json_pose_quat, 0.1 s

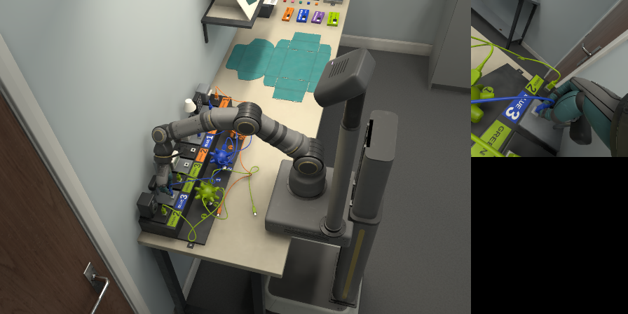R 530 173 126, -11 -3 -99, 6 100 -4, 1, tips 11 30 105, 15 48 106, 6 38 53. Base. Camera -63 1037 1491, 23 -60 -77, -96 -28 -7
{"arm": {"position": [0.530, 0.173, 0.126], "rotation": [0.052, -0.030, -0.998, 0.017], "gripper": 0.001, "thumb": [0.011, 0.030, 0.105], "index": [0.015, 0.048, 0.106], "middle": [0.006, 0.038, 0.053]}, "base": [0.000, 0.000, 0.000]}

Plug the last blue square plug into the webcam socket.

{"arm": {"position": [0.528, 0.174, 0.124], "rotation": [0.052, -0.029, -0.998, 0.018], "gripper": 0.000, "thumb": [0.015, 0.053, 0.095], "index": [0.018, 0.025, 0.095]}}
